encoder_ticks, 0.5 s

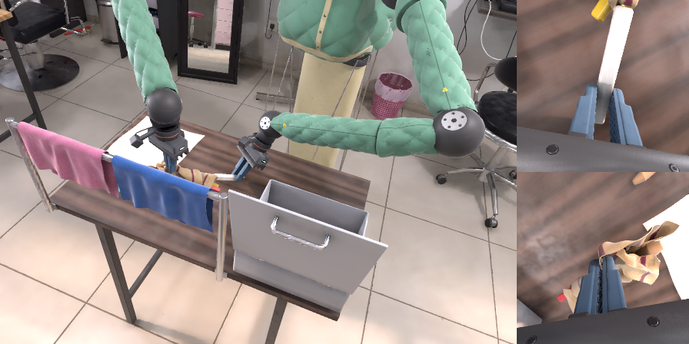R joints 97 20 -123 88 99 -59 67, 819 -18 906, -2 0 -100, -6 -100 0, 2. L joints 70 42 -112 120 23 -59 79, 624 74 792, 48 -22 -85, -41 -91 0, 15. Torso joints 781. Camera 1330 587 1653, -62 -38 -69, -60 80 10
3148,2270,646,3049,3176,1372,2816,2,2841,2523,777,3418,2312,1381,2942,15,781

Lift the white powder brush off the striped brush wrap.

3154,2271,646,3044,3170,1371,2815,4,2845,2521,771,3417,2331,1380,2932,8,781
